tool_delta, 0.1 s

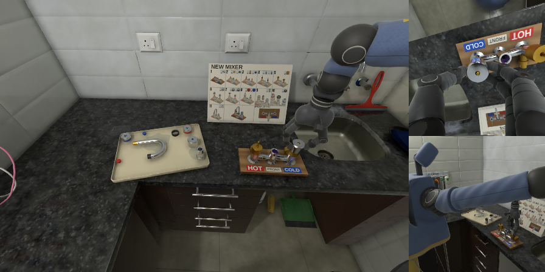R 362 492 464, 0 100 0, -94 0 34, 37, tips 0 -31 176, 15 30 178, -15 28 178. Base. Head -6 44. Camera 619, 0 70 72, 100 0 0

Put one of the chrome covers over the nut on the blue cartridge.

R501500500500500500485t500519494i500485496m500485496 B500500500 E501500
